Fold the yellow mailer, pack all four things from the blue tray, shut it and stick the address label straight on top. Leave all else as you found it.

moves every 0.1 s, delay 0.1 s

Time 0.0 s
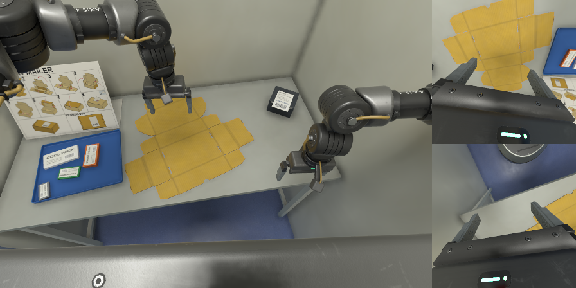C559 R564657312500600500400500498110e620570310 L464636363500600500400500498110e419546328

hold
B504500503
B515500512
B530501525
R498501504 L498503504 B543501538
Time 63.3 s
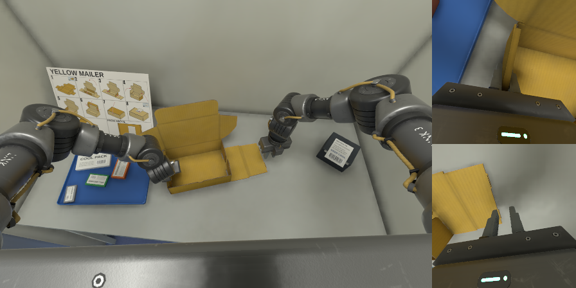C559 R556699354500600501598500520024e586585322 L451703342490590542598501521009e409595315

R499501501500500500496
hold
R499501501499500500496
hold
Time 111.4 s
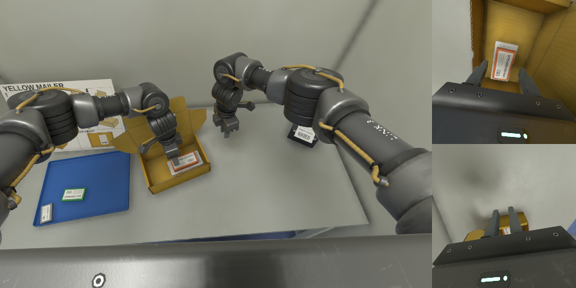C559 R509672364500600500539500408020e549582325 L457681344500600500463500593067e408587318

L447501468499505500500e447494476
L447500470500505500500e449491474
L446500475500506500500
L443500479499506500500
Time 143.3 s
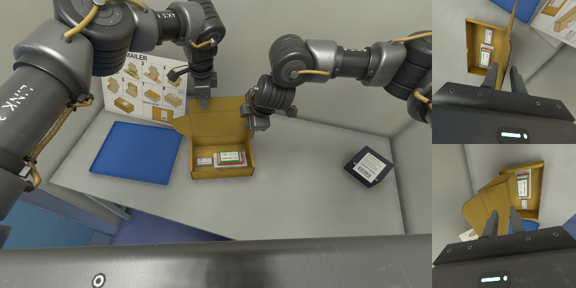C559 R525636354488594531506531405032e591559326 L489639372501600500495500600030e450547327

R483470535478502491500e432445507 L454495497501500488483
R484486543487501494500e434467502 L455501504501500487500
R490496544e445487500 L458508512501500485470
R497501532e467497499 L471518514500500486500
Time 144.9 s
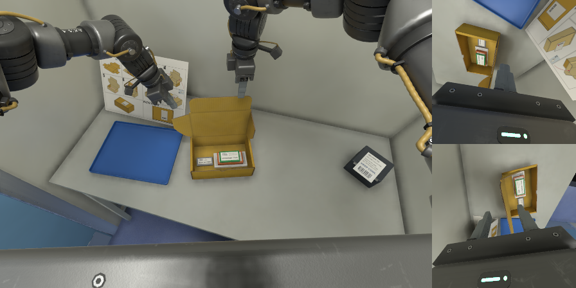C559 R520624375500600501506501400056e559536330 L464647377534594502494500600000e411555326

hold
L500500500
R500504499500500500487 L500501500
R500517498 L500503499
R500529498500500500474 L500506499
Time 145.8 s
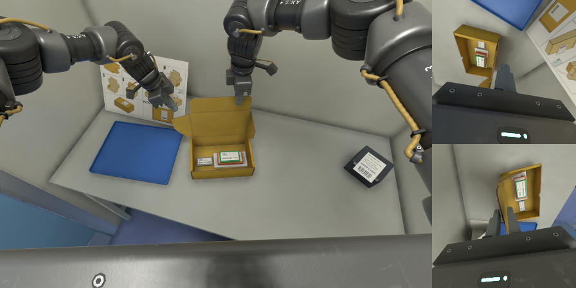C559 R520638373500600500506500400008e558545331 L464651377534594502494500600000e411557326

L501516498
R500501500 L501516498
L500514499
L500512499
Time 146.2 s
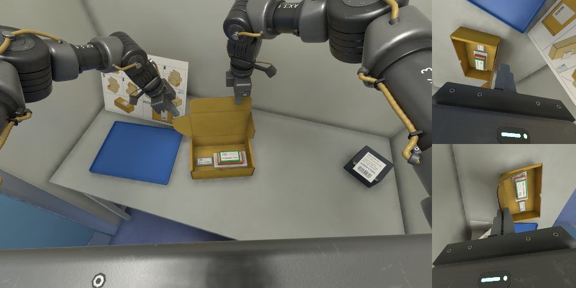C559 R519638374500600500506500400002e558546332 L464657376534594502494500600000e413562326

R500504501 L500509499
R500507501 L500507497
L499504490503500500500
R500507500 L500502483507500501500
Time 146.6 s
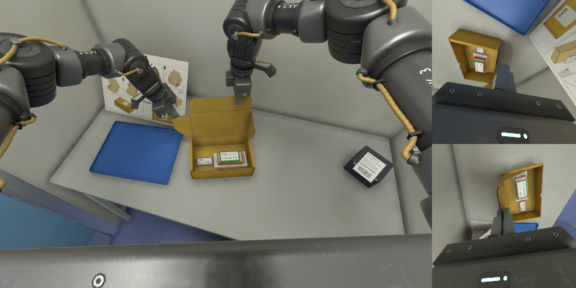C559 R519638375500600501505501400002e557546332 L464661375534594503494499600000e413564326

L502501479511500501500
L505501477513500501500e470498490
R500507501 L510501476515500502500
L517501478516500504500
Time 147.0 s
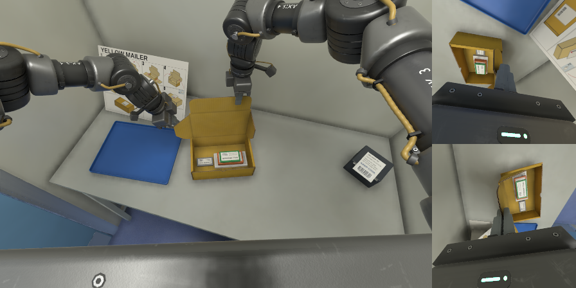C559 R520638374500600500506500400002e557546332 L466661367533593518494483598000e402564323

L524502481517500505500
L529502485518499505500
L533501493519498506500
L534501501519498506500e537513509
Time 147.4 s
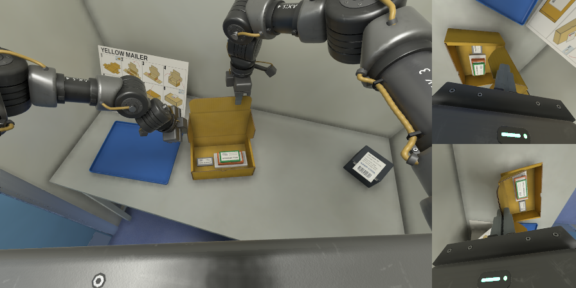C559 R520638375500600500506500400002e557546332 L474661360527587541494459591000e401567323

L533500511519498506500e540512509
L529500517517498505500e537513506
L524500523516498504500e533512504
L516500524514499503500e526506503
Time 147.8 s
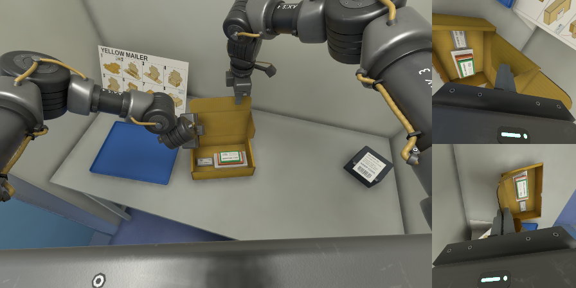C559 R519639375500600501506501400002e557546332 L486661364519576563496437577000e416572325

L508500516e516503501
R500507500500501500500 L503499502502500500500
R500506498504501500500 L499494483496499500500
R501506496509501501500 L498486469490498501511e497496501
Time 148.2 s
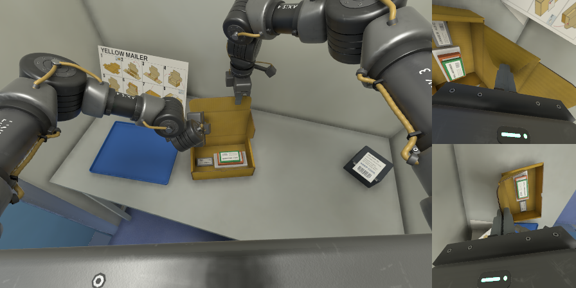C559 R519639375500600501506501400002e557546332 L489661367517570569496430571000e422574326

R501506494514500501500 L498472463484498502500e504481505
R501506494517500501500 L498459467478498503531e509465508
R501507494519501502500 L496450478474497504500e509449509
R501507495520501502500 L495446492471496505540e511434508
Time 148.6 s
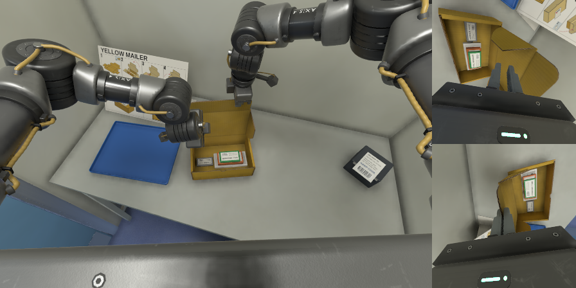C559 R519639373500598518506518402002e567545332 L488651355514582555496445583015e422568327

R501508495520500502500 L496450507471496506500e517429504
R500508495520500502500 L501458521473497506532e527442501
R500508496518500502500 L506476536478498505500e541462499
R500507497515500502500 L509490547483499504521e555481498
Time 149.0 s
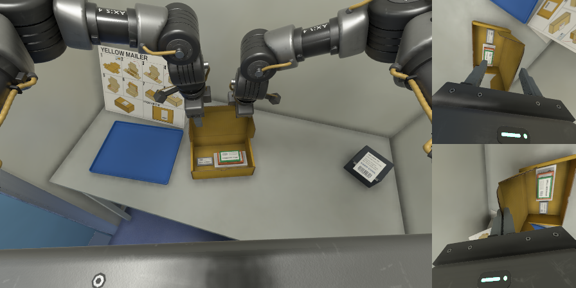C559 R520640370498587548505549413002e574546332 L488630357504598517495483598075e429543329

L508498548488500503500e563494495
R500505500503500501500 L507500542491500502500e564505492
L505504527495500501500e546513493
L502509512e521516497
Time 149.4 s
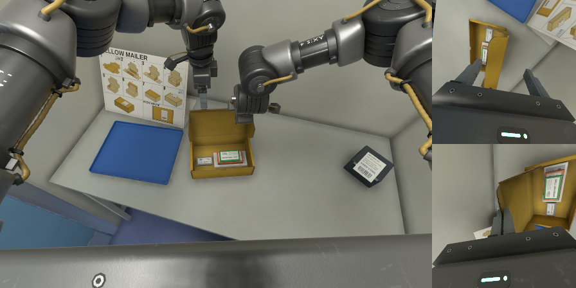C559 R520640369497581558505558419002e573548331 L491629374500600500495500600090e452539327

L499515502e504513500
L498514501
L499510501
hold
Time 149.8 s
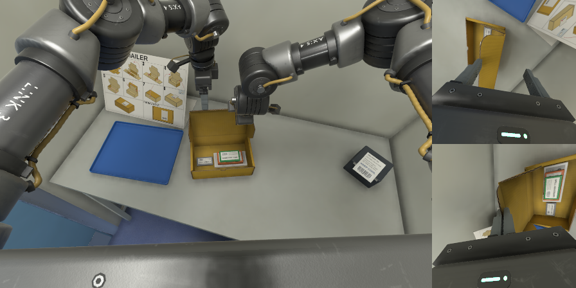C559 R520641369497581558505558419002e573549332 L491634376500600500495500600090e458544326

hold
hold
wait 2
L500501502
hold
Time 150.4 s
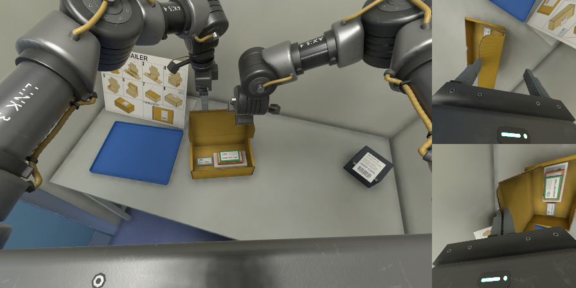C559 R520641369497581558505558419002e573549332 L491634376500600500495500600090e458545326

hold
L500501501
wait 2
R500502501499500500524
R503500501499499501527
R515499502498498504500
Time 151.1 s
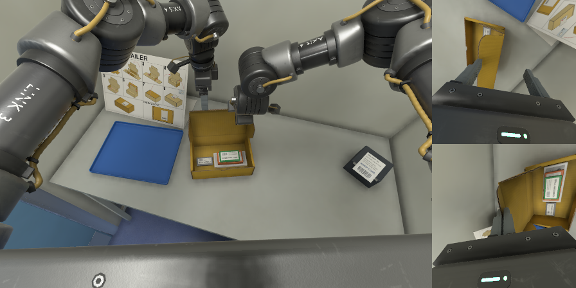C559 R520641369497582557505558418005e573548331 L491634376500600500495500600090e458545326

R529499503496496507522
R542500503495494509500e571498484
R548504501493493511513
R547513494484493515500
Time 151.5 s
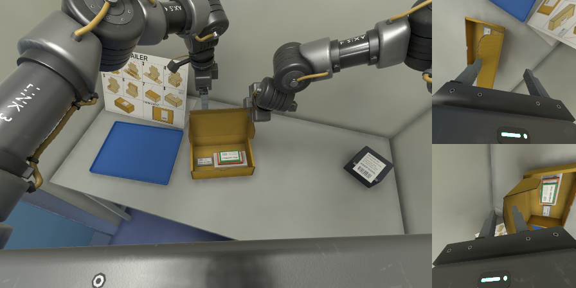C559 R532641369486584553505554416041e590548328 L491634376500600499495501600090e458545326

R540524486476492517513
R529534481473492518500
R516542478475494515507
R503547479479496511500e497531499
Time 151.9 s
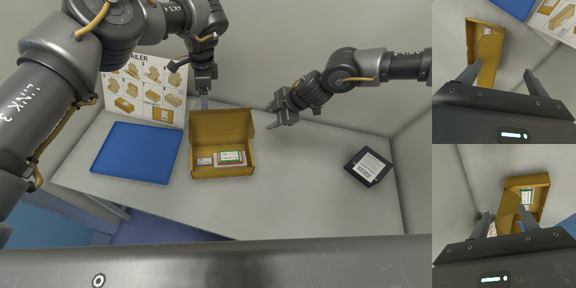C559 R546651363462590523504526404066e614554317 L491634376500600499495501600090e458545326

R491548481485498507509e485532505
R486550483487499505500e479535506
R485549484489499504500e476537505
R484550488492499503500e473539504
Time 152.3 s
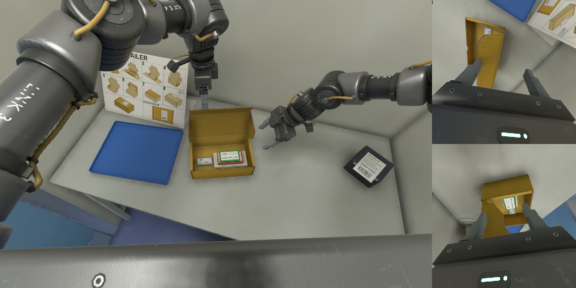C559 R544668356453588504506508400076e611567317 L491633376500600499495501600090e458545326

R484547493496500502500e473536502
R489532497e482525500
R495515499
R499505501
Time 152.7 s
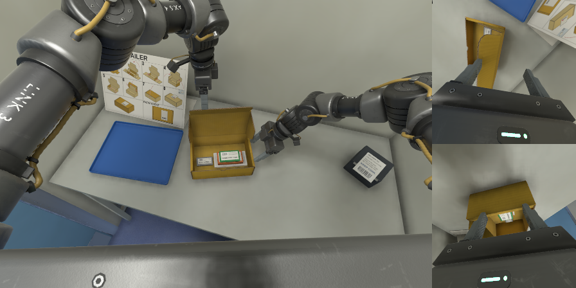C559 R538686353450586497506500400076e601581318 L491633376500600499495501600090e458545326

R501504500 L500503500
R501506500 L500506499
R500507500 L500510498
R500505501 L500515497
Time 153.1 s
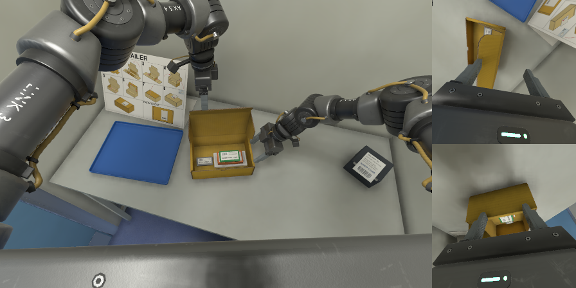C559 R538688353450586497506500400076e600583319 L491634375500600499495501600090e458545326

L500520497
L500524499
L500526501
L500526502
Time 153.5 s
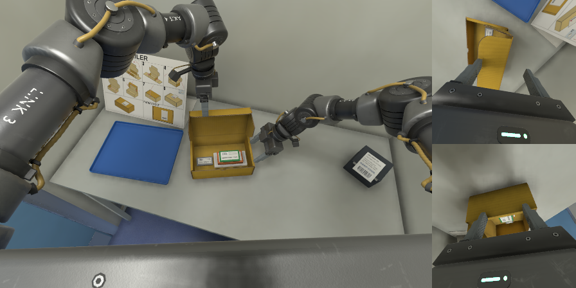C559 R538688353449586497506500400076e600583319 L491641374500600499495501600090e457548327

L500525501501500500488
L500524498
L500521494501500500471
L501518488
